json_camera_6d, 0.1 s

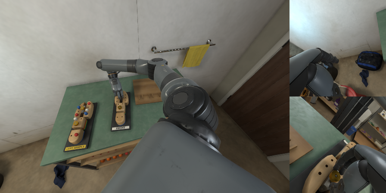R -184 -14 732, -1 64 76, 32 73 -61, 28, tips 16 25 123, 26 69 124, 6 69 124, -13 40 66. L -559 331 78, 0 64 77, 79 47 -39, 96, tips 17 13 122, 29 -106 123, 6 -107 125, -18 -107 121. Base. Head -52 50. Camera 628, 0 -64 -77
{"right": {"position": [-0.184, -0.014, 0.732], "rotation": [0.946, -0.241, 0.217, 0.324, 0.725, -0.607], "gripper": 0.028, "thumb": [0.016, 0.025, 0.123], "index": [0.026, 0.069, 0.124], "middle": [0.006, 0.069, 0.124], "ring": [-0.013, 0.040, 0.066]}, "left": {"position": [-0.559, 0.331, 0.078], "rotation": [0.613, -0.606, 0.508, 0.790, 0.470, -0.393], "gripper": 0.096, "thumb": [0.017, 0.013, 0.122], "index": [0.029, -0.106, 0.123], "middle": [0.006, -0.107, 0.125], "ring": [-0.018, -0.107, 0.121]}, "base": [0.000, 0.000, 0.000], "head": [-0.911, 0.873]}

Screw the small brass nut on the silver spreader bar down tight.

{"right": {"position": [-0.183, -0.015, 0.732], "rotation": [0.929, -0.287, 0.235, 0.371, 0.713, -0.595], "gripper": 0.028, "thumb": [0.016, 0.025, 0.123], "index": [0.025, 0.068, 0.124], "middle": [0.006, 0.069, 0.124], "ring": [-0.013, 0.040, 0.066]}, "left": {"position": [-0.559, 0.331, 0.077], "rotation": [0.613, -0.606, 0.508, 0.790, 0.470, -0.393], "gripper": 0.096, "thumb": [0.017, 0.013, 0.122], "index": [0.029, -0.106, 0.123], "middle": [0.006, -0.107, 0.125], "ring": [-0.018, -0.107, 0.121]}, "base": [0.000, 0.000, 0.000], "head": [-0.911, 0.873]}
